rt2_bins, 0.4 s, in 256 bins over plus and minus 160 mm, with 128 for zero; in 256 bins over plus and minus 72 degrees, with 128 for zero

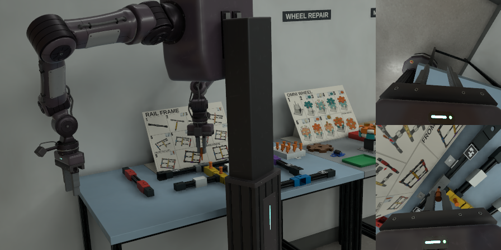R 341 -309 93, 0 0 -100, -94 -35 0, 15. L 300 395 152, 0 0 -100, 98 -17 0, 44. Base. Camera -786 1098 602, 63 -74 -21, -77 -64 -6

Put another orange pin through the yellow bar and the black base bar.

0 125 129 123 128 128 128 254 128 128 128 128 128 128 152 128 128 128
